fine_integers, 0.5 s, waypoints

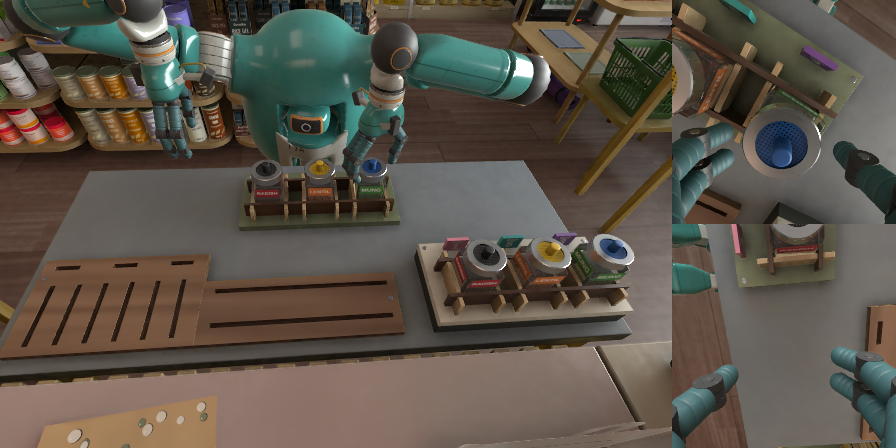R 371 -247 183, -1 1 -100, 100 -5 -1, 74, tips 0 -46 145, 12 45 147, -12 45 147. L 404 113 119, 0 -1 -100, -44 90 -1, 80, tips 0 49 145, 12 -49 147, -12 -49 147. Base. Camera 941 -35 595, -63 9 -77, 10 99 4
37062,-24717,18254,-22707,-21584,-7,7391,0,-4574,14522,1151,4535,14658,-1152,4519,14673,40400,11349,11879,7164,-30577,217,8005,0,4856,14497,1151,-4863,14679,-1151,-4856,14653,0,0,0

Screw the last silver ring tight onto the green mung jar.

37059,-24740,18281,-22706,-21583,-10,7425,0,-4580,14524,1151,4578,14655,-1152,4535,14673,39628,13836,17734,9996,-29793,227,8066,0,4890,14495,1151,-4887,14654,-1151,-4837,14660,4,-2,0
